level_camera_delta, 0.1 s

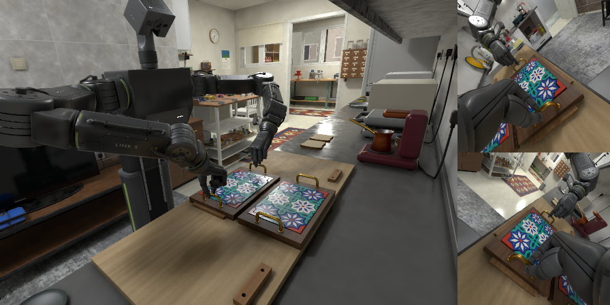R -65 326 571, 0 100 0, 62 0 79, 0, tips 13 29 105, 14 47 106, 5 36 63, -8 34 55, -18 32 50. L 88 325 768, -1 100 0, 62 0 79, 0, tips 13 -29 105, 13 -47 106, 6 -37 62, -8 -34 55, -18 -33 50. Base. Camera 1294, -2 34 94, 100 5 0

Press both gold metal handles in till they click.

R500499500t500506498i500495498m500500497r500500498l500501498 L501499501500500500499t501493498i501504498m500500497r500500499l501500499 B500500500
